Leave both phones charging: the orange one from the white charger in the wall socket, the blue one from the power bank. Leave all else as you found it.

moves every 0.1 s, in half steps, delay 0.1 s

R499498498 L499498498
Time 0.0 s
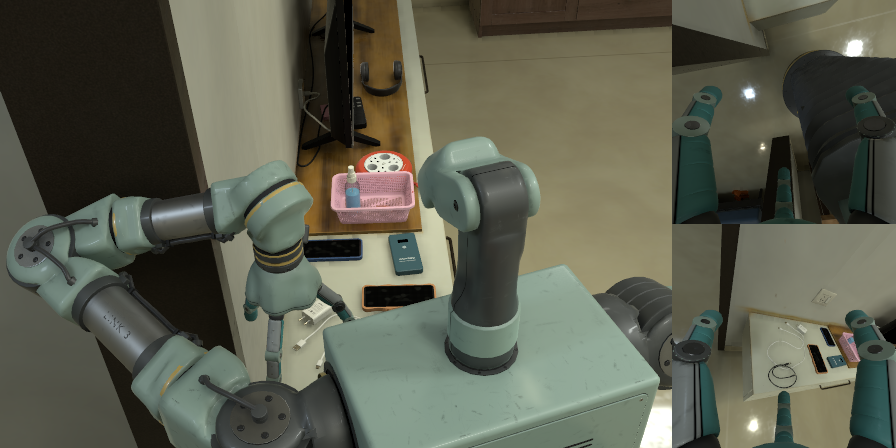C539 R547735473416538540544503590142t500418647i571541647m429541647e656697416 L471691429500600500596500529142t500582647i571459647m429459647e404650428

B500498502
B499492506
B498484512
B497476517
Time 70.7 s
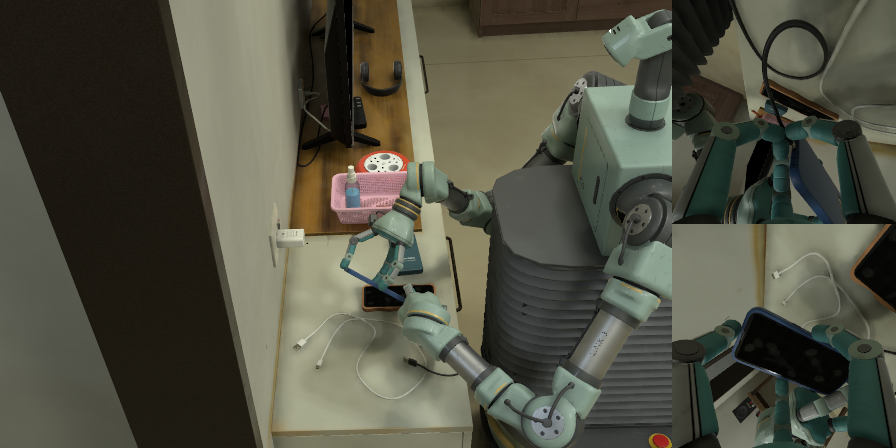C539 R499783558448562441585547475089t500439647i540520647m455523648e577791617 L524800549501561579445567450002t500510633i506495633m495493632e573775454

hold
hold
hold
hold
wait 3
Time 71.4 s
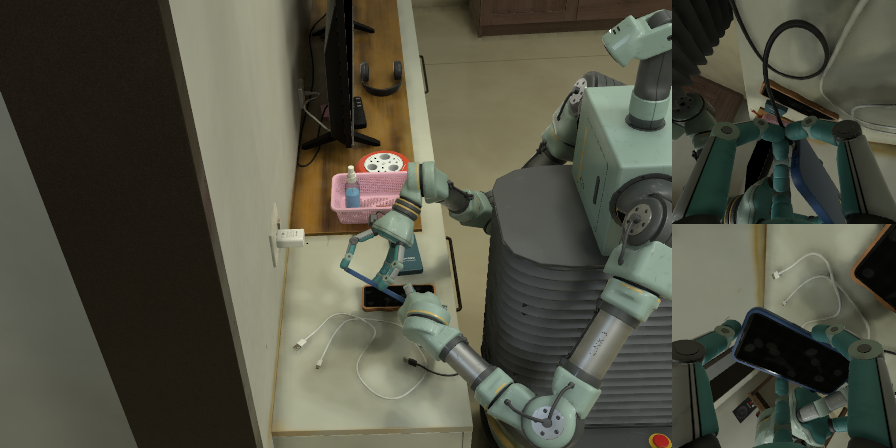C539 R499783558448562441585547475089t500439647i540520647m455523648e577791617 L524800549501561579445566450002t500510633i506495633m495493632e573775454

L500498500500498500500
L500498500499498498500
L500496500501498498500
L500496500501498498500
L501496502501498498500
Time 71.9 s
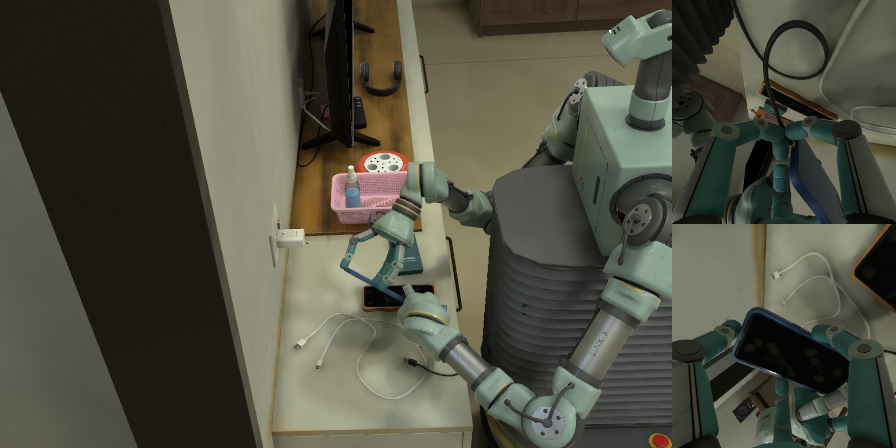C539 R499783558448562441585547475089t500439647i540520647m455523648e577791617 L523800549500560580446567449002t500510633i506495633m495493632e573775454

hold
L502496501501498498500
L502496499501498498500
L502496499501498496500
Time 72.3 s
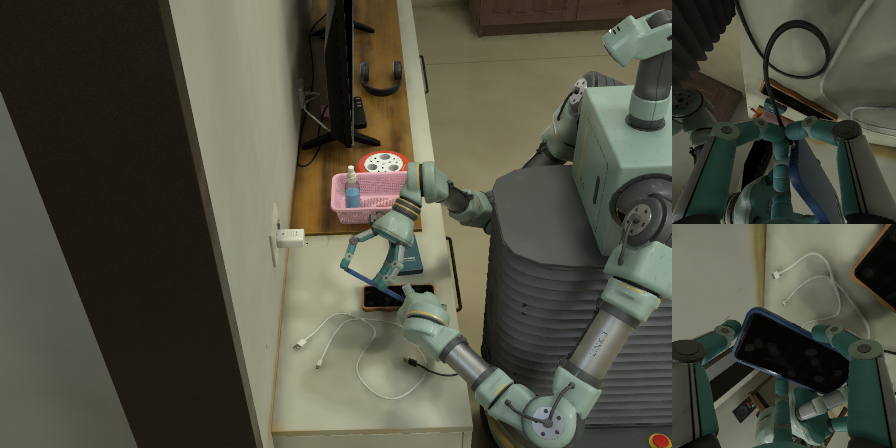C539 R499783558448562441585547475089t500439647i540520647m455523648e577791617 L523800549500560580448569449002t500510633i506495633m495493632e573775454

L500498500
R501496502501500502500 L500498500499498498500
hold
hold
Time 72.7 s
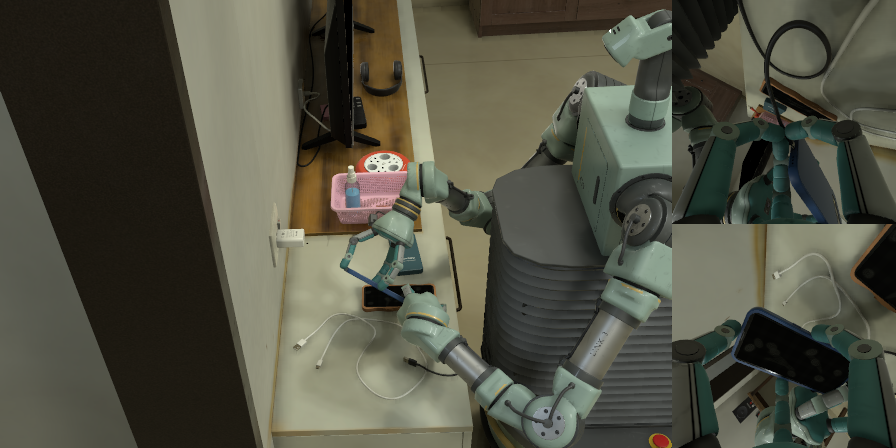C539 R498783558448562441584548475089t500439647i540520647m455523648e577791617 L523800549501560580449570449002t500510633i506495633m495493632e573775454

hold
hold
L501496502
L499496502
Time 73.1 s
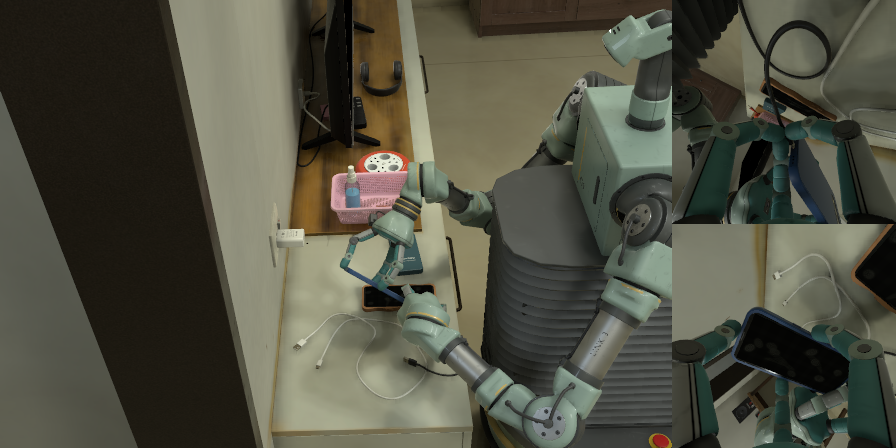C539 R498783558448562441584548476089t500439647i540520647m455523648e577792617 L523800549501560580450569449002t500510633i506495633m495493632e573775454

L497494505
L497494505
L497494503
R504498499 Lt500488491i486509487m511510489
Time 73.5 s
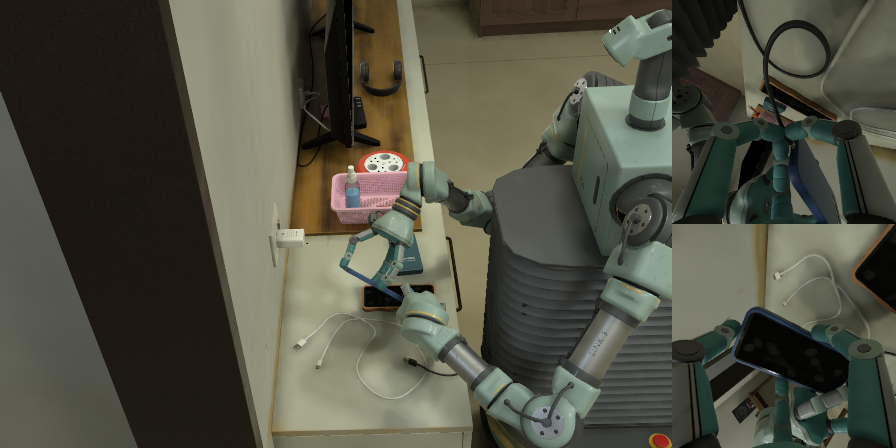C539 R498783558448562441584548476089t500438647i540519647m455523648e577791617 L523799550501560580450570449002t500510633i506495633m495493632e573775455

Lt500486490i485510485m512511487
Lt500485489i483511484m514512486
hold
hold
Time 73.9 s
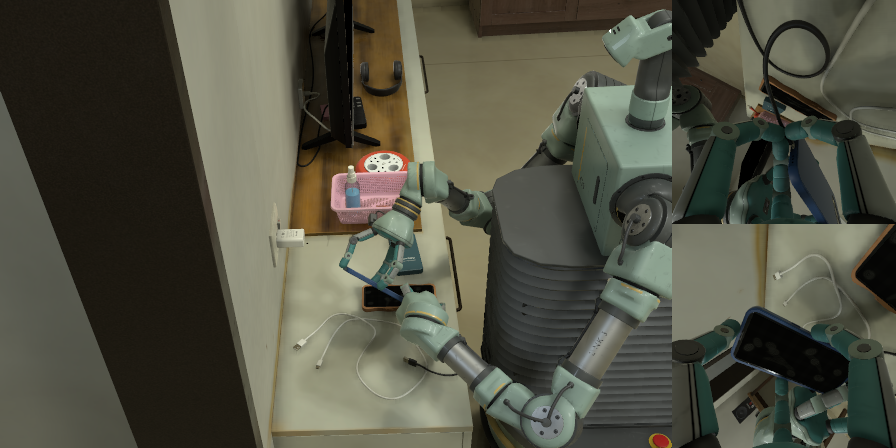C539 R498783558448562441584548475089t500438647i540519647m455522648e577791617 L523799550501560580450570449001t500510633i506495633m495493632e573775455

hold
hold
hold
hold
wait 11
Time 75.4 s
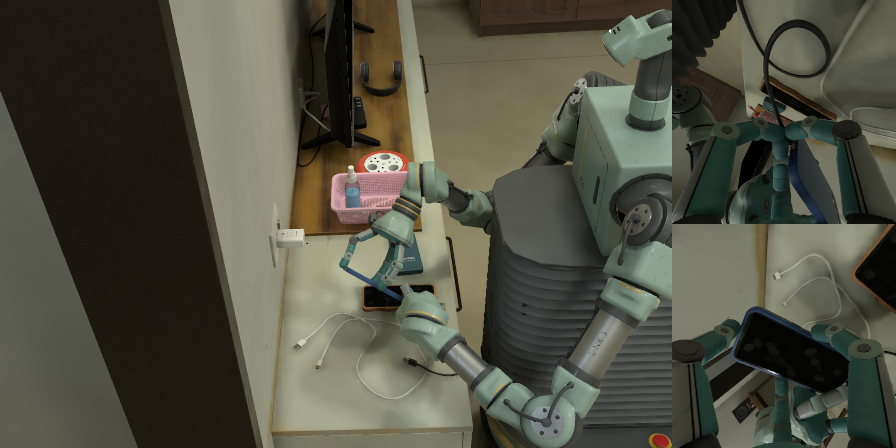C539 R498783558448562441584548476089t500438647i540519647m455522648e577791617 L523799550501560580450570449001t500510633i506495633m495493632e573775455

hold
hold
hold
hold
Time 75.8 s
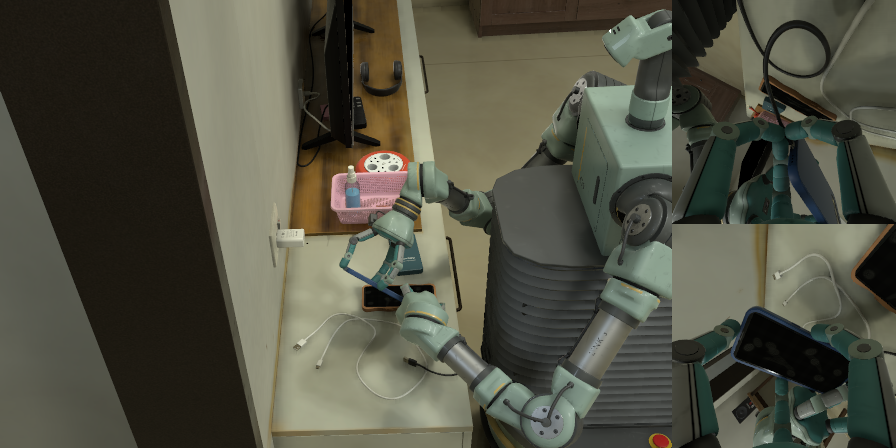C539 R498783558448562441584548476089t500438647i540519647m455522648e577792617 L523799550501560580450570449001t500510633i506495633m495493632e573775455

hold
hold
hold
hold
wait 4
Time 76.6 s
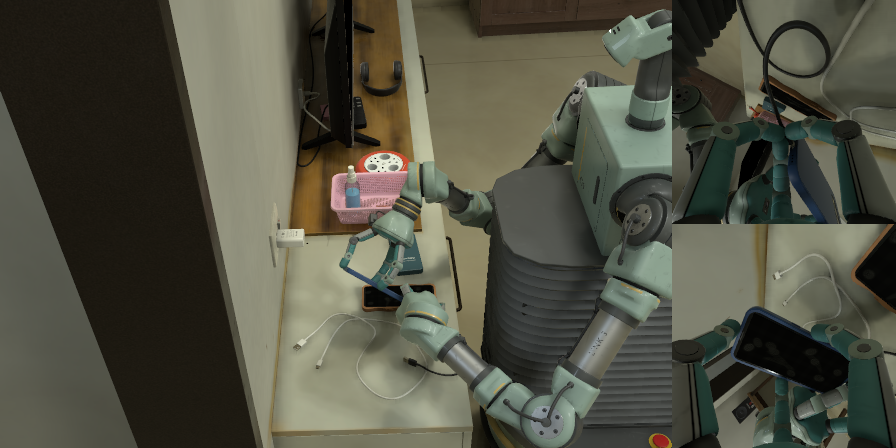C539 R498783558448562441584548476089t500438647i540519647m455522648e577791617 L523799550501560580450570449001t500510633i506495633m495493632e573775455

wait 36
L497494503
L493492504
L489490505
L487488504
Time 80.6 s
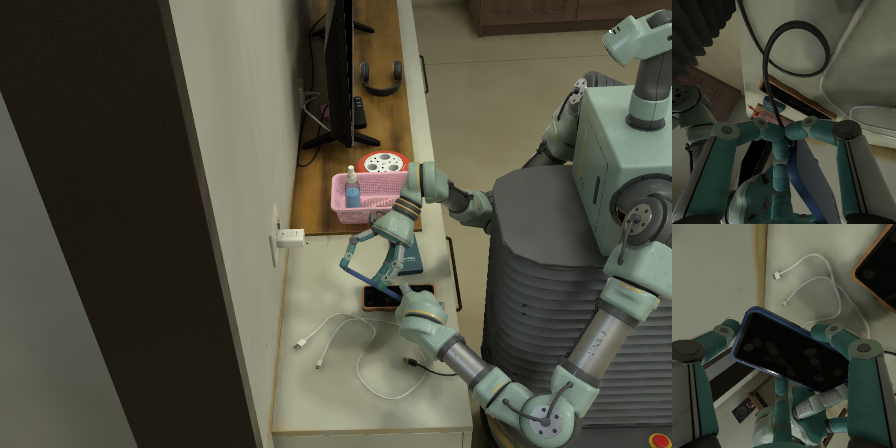C539 R498783558448562441584548476089t500438647i541519647m455522648e577791617 L522799550501560580450570449001t500510633i506495633m495493632e572775455

L487488504
Rt500507500 L487486504
R506500498t500511499i481497497 L489488505
Rt500515499i481498497m516499499
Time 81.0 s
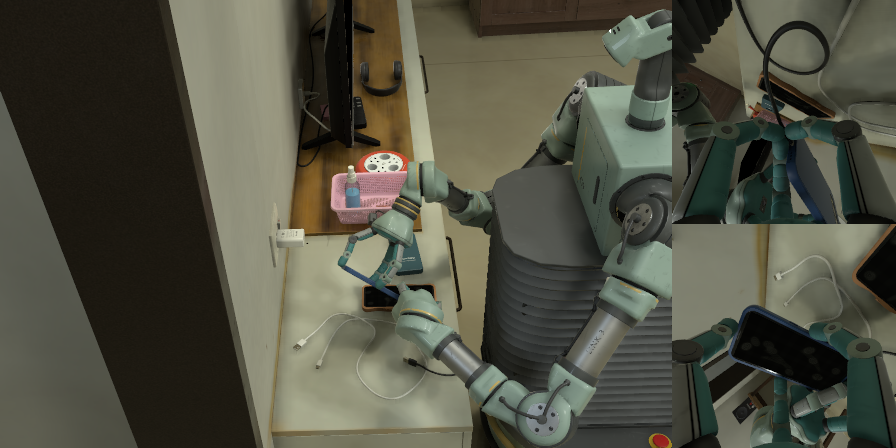C539 R498783558447562441584548475089t500435646i541516647m455520648e577791617 L521798550501560580450570448001t500510633i506495633m496493632e571774456

Rt500519499
Rt500521501
Rt500522502
hold
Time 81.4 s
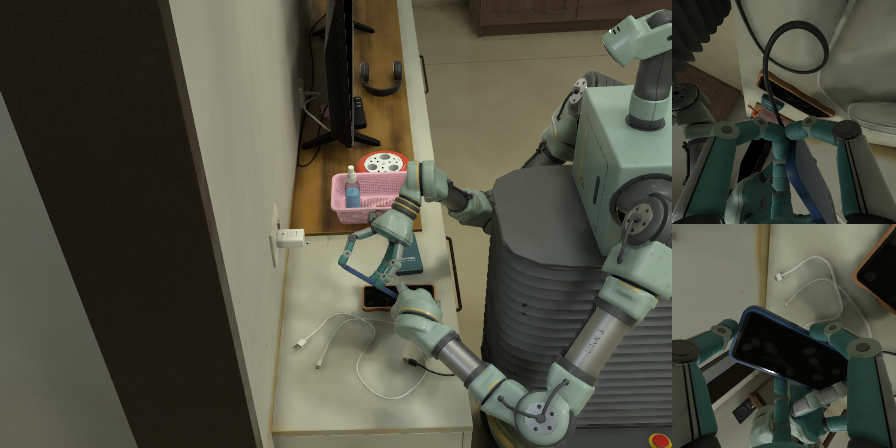C539 R498783558447562442584548475089t500437645i541517647m455521648e576791617 L520798550501560580450570448001t500510633i506496633m496493632e570774456

L490488503
L487484504
L485482505
L483482507
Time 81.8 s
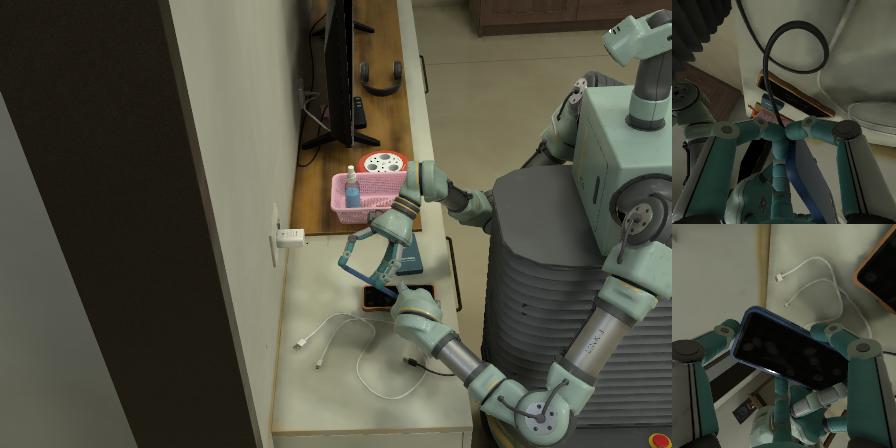C539 R498782558447562442584548475088t500438647i541518647m455522648e576791617 L520798550501560580450570448002t500510633i507496633m496493632e570774456

hold
L487484504
hold
hold
hold
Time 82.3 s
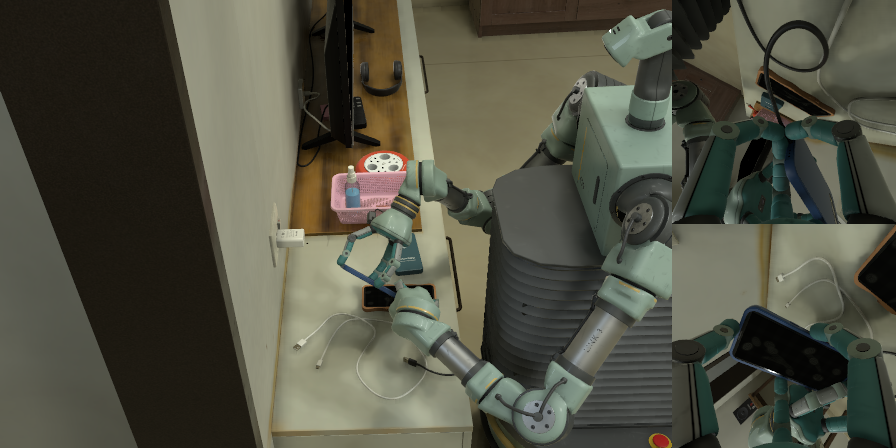C539 R497782558447561442584549475089t500437647i541518647m455521648e576791617 L520797551501560580450570448002t500510634i507496633m496493632e569774457

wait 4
L492488502
L496490501
L502494499
L508500498
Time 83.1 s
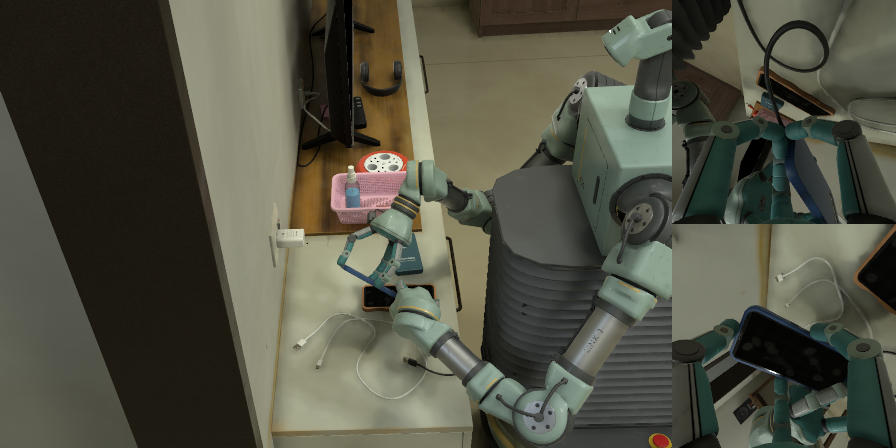C539 R497782558447562442584548475088t500437647i540518647m455521648e576791617 L520798551501560580450570448002t500510634i507496633m496493632e570774456

L514502498
L516504497
L514502498
hold
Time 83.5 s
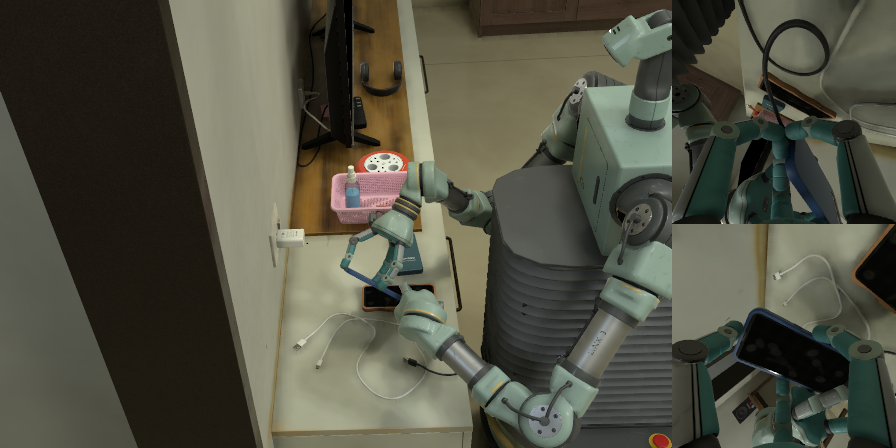C539 R498783558448562441584548476088t500442648i540522648m455525648e577791617 L522799550500560580450569448001t500510633i507496633m496493632e572775455

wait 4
Lm514511485
Lt500489491i487508487m509509489
Lt500499496i499502495m498502496
Lt500509499i510495499m489497500
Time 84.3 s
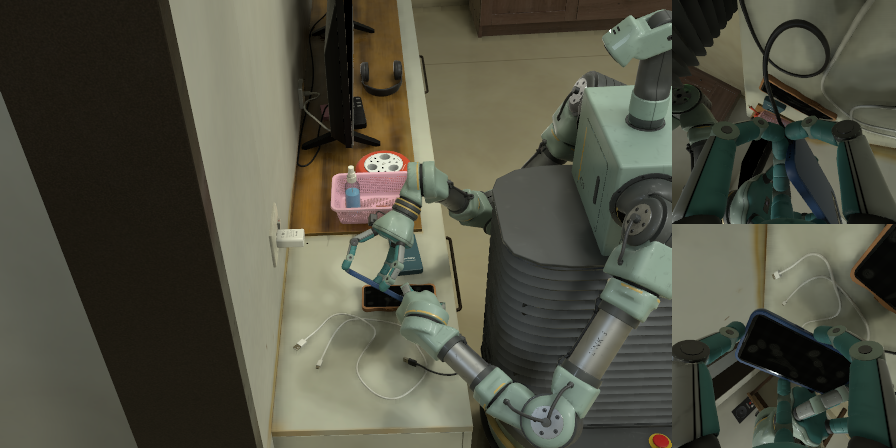C539 R499783558448562441585548476088t500443648i540523648m455526648e577791617 L523799550500560580450569449002t500510633i506495633m496493632e573775455

Lt500511499i512494500m487496501
Lt500510501i512494502m488496503
Lt500505500i506497501
Lt500501501
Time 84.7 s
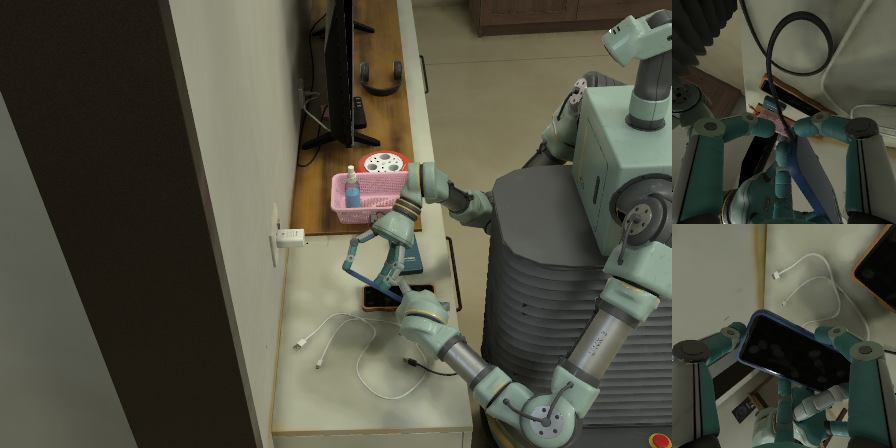C539 R499783558448562441584548476088t500445648i540524648m455528648e577792617 L523799550500560580450569449025t500522632i518490632m483490632e573775455

Lt500499500m499500500
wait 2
L507488481
R499496502 L511478461
R496496507501500498500 L513468446494504502500
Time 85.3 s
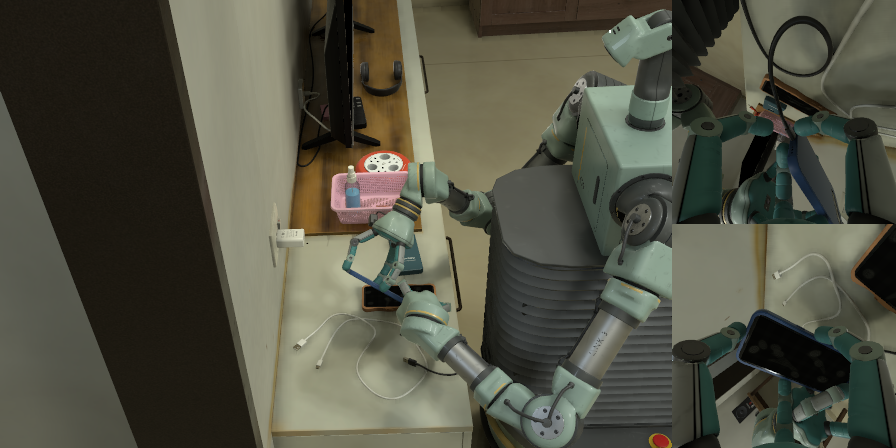C539 R499783558448562441584548476088t500445648i540524648m455528648e577792617 L523798548500560580450569449026t500521632i519489632m482489633e573775454

R493500517503502495500 L514466448489508503500
R485506534509504489500e479484513 L506472463479512506500
R480514552513508481500e469478522 L502482479471514509500
R471520569520510475500e457466532 L497488489467516510500
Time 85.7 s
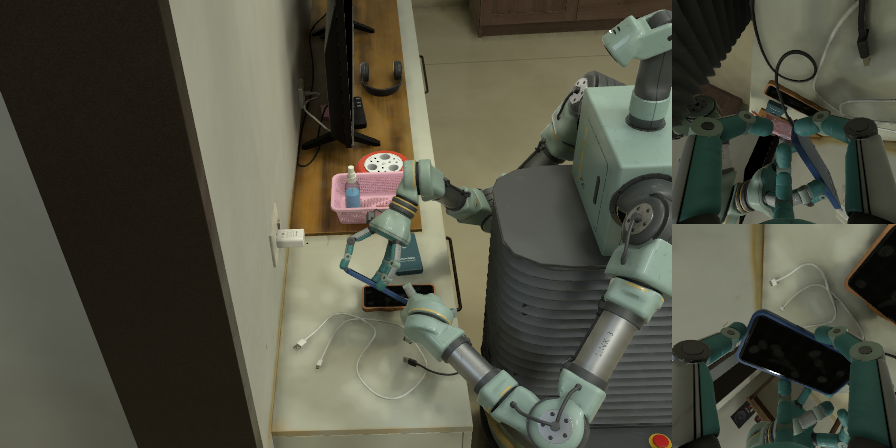C539 R497785561450566444586545476088t500445648i540524648m455528649e575790619 L525794540503566575445564446027t500521632i519489632m482489633e573769447

R466526581522512470500e451458538 L496490493467518508500
R463526586526514469500 L496488493467518508500
R464528588526514469500 L496488493467518510500
R464528588526514469500 L498490492467518510500
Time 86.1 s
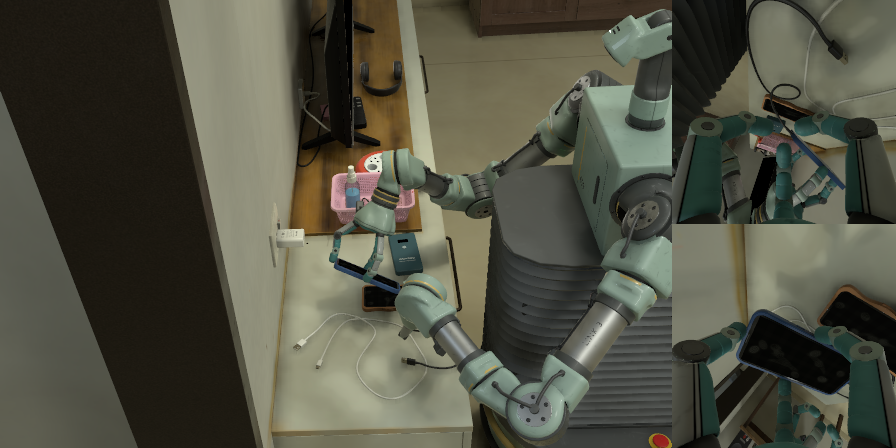C539 R491790575459581458591533475088t500445648i540524648m455528649e568784624 L524793538506580560436549441027t500521632i519489632m482489633e564760448

R461528587526514469500e450448521 L498490492467518510500
R462528589526514469500e449446511 L498490494466518510500
R461530587526512467500 L498490494466518510500
R462530589526512467500 L498490494467518508500
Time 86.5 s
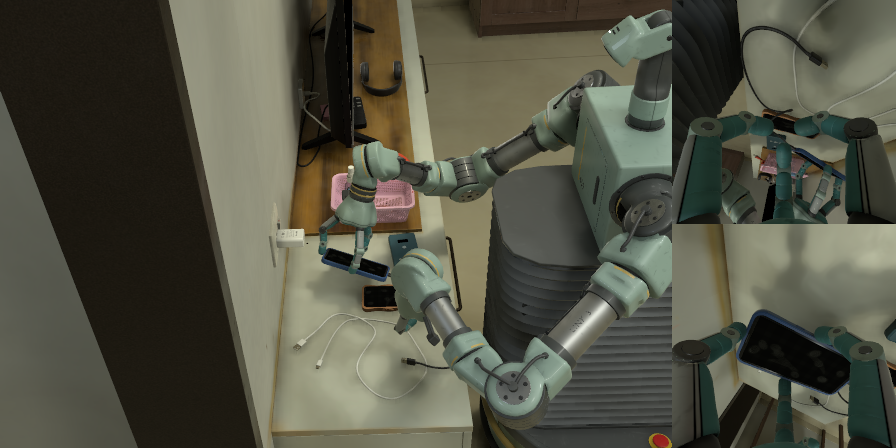C539 R484796591473593475594519471088t500445648i540524648m455528648e559775629 L523792536506591542427533440027t500521632i519489632m482489633e556752451

R461530587526514469500 L498490494467516508500
R461528587526514469500 L496490495467516510500
R464530582527514471500 L496490493467518510500
R474538566520510477500 L498492492467518510500
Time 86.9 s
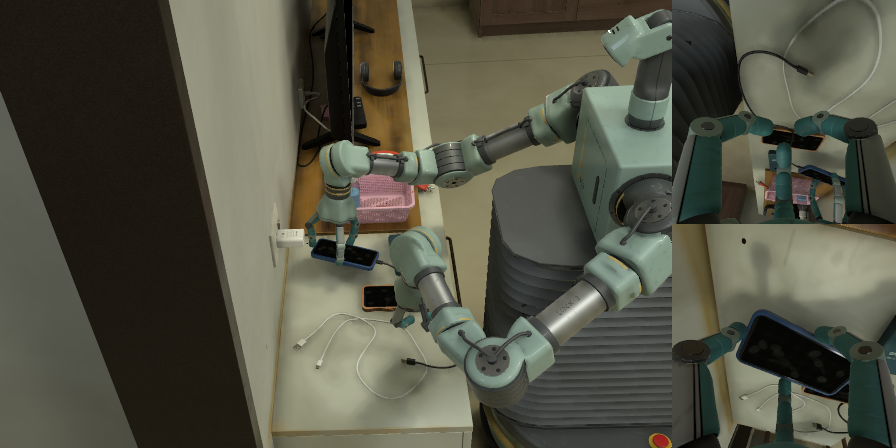C539 R477803607491599491594505465088t500445648i540524648m455528648e550764629 L523791534504597522420517443027t500521632i519489632m482489633e548743456

R484548544514506485500 L498492492469516509500
R493548525508504493500 L498492494473514508500
R498540509 L499492496479510506500
R502528501 L501494498487506504500
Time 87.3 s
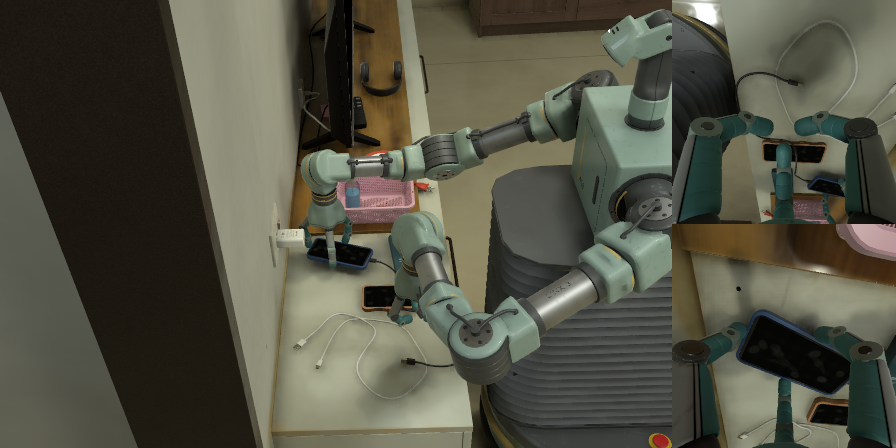C539 R474811615500600500592500461088t500445648i540524648m454528648e544755625 L522790532500600504414503449027t500521632i519489632m482489633e542735462

R504520499500500500500
R502510499 L502498499
R502502499
hold
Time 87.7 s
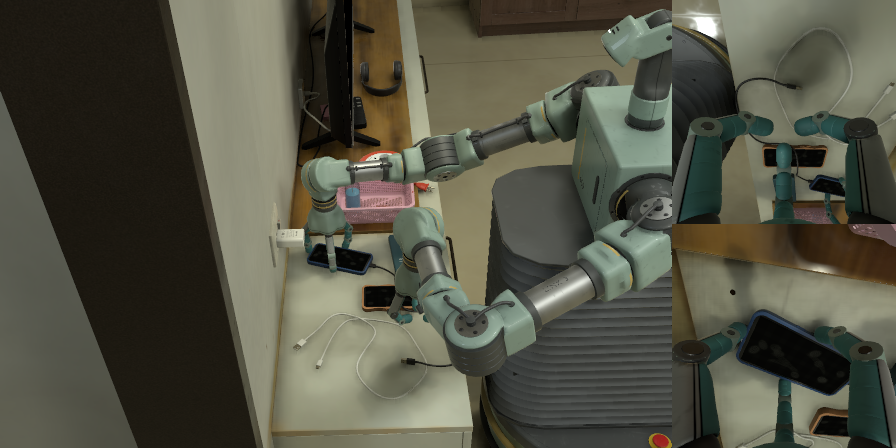C539 R474815615500600500592500461088t500445648i540524648m454528648e544755624 L522789532499600500413499451027t500521632i519489632m482489633e540733464

hold
hold
Rt500481498i512507500m494503500
Rt500474495i520511499m491505500
Rt500469492i524514496m489507499
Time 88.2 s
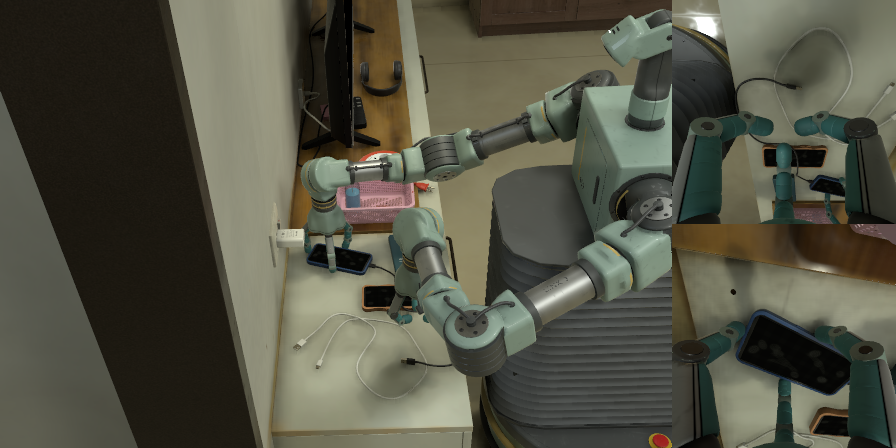C539 R474815615500600500592500461096t500437648i543526648m453528649e544755624 L522790532499600500413499451027t500521632i519489632m482489633e540733464

Rt500492498i523514494m490507499
Rt500508503i499500500m496504499
R504498499t500514505i488493502m504499500
Ri484491503m512494500
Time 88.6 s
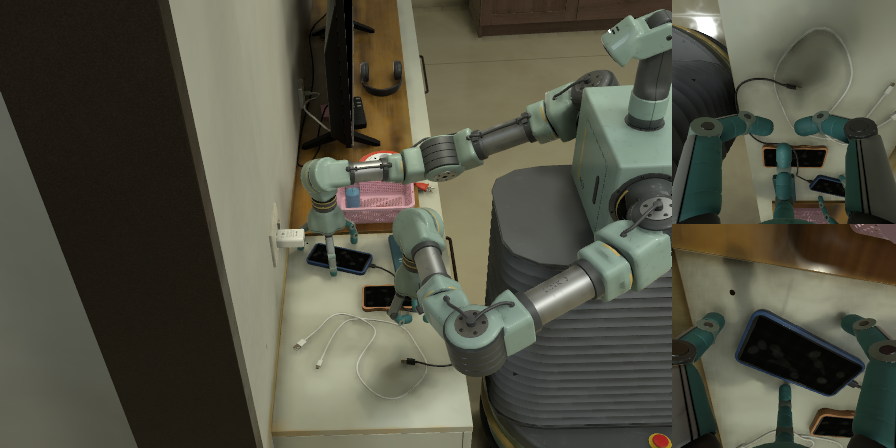C539 R474815615500600500592500461127t500425645i562537646m443535648e544755624 L522790532499600500413499451027t500521632i519489632m482489633e540733464

Rt500505501i490494502m514491500
Rt500502500i495497501m517489500
Ri496498501m514489500
Ri495497501m509492501
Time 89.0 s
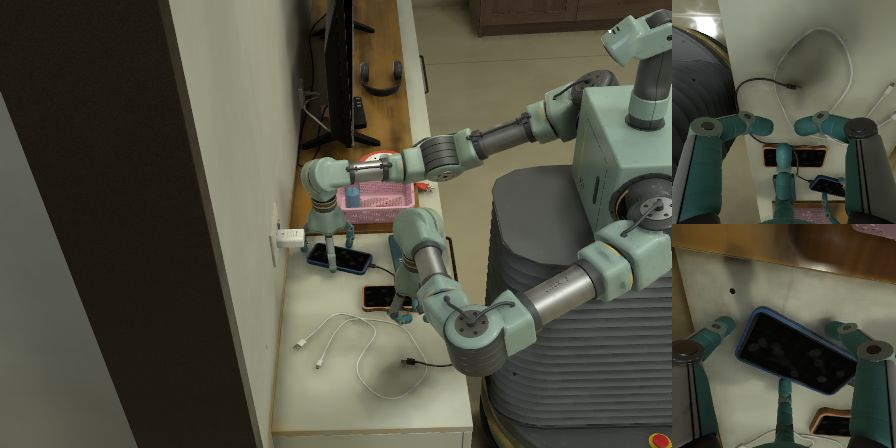C539 R474815615500600500592500461102t500432647i550530648m457526648e544755624 L522790532499600500413499451027t500521632i519489632m482489633e540733464

Ri494496501m500498503
Ri493496500m492504502
Ri493496500m486509501
R504498499i494498499m479514498
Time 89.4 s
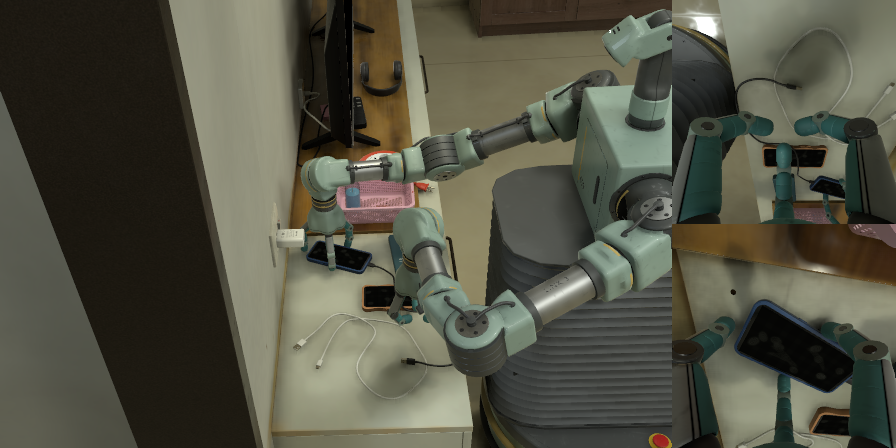C539 R474815615500600500592500461098t500432647i547528649m458524650e544755624 L522790532499600500413499451027t500521632i519489632m482489633e540733464

R504476499i497500499m478517495
R504448499i502503499m483514494
R502428499i507505499m501501498
R504432499t500502500i507503499m510492501
